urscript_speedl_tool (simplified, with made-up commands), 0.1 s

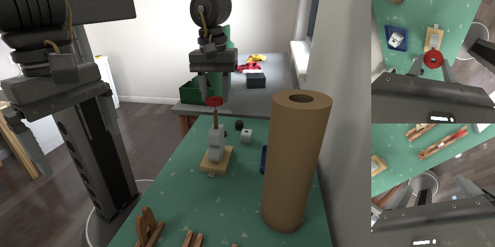R -186 170 276, 0 100 0, -58 0 -82, 110. L 57 205 512, 0 100 0, -92 0 39, 46. Base. Camera 422, -5 48 88, 99 10 0

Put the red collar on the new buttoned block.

right: speedl(in_tool([0.000, 0.000, 0.000, 0.00, 0.00, 0.00]), a=5)
right: rq_move(0)
left: speedl(in_tool([0.001, -0.002, 0.080, 0.00, 0.00, 0.00]), a=5)
left: rq_move(170)
set_base([0.000, 0.000, 0.00])
